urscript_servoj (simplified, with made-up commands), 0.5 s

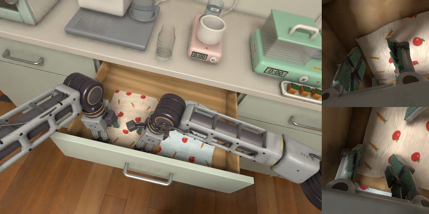R joints 76 -19 -90 60 -101 72 -11, 460 339 706, 0 27 -96, 100 0 0, 60. L joints 108 89 -121 110 96 -74 -72, 457 457 717, 0 -18 -98, 100 -2 0, 60. Torso joints 165. Camera 188 304 1354, 55 -1 -83, 18 -98 13
right: servoj([1.3211, -0.3339, -1.5760, 1.0411, -1.7635, 1.2503, -0.1943])
right: rq_move(119)
left: servoj([1.8926, 1.5452, -2.1191, 1.9126, 1.6702, -1.2931, -1.2566])
left: rq_move(119)
set_torso([0.165])

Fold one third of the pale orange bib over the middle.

right: servoj([1.3151, -0.3346, -1.5818, 1.0387, -1.7657, 1.2461, -0.1950])
right: rq_move(141)
left: servoj([1.8620, 1.5353, -2.1304, 1.9063, 1.6591, -1.2574, -1.2566])
left: rq_move(142)
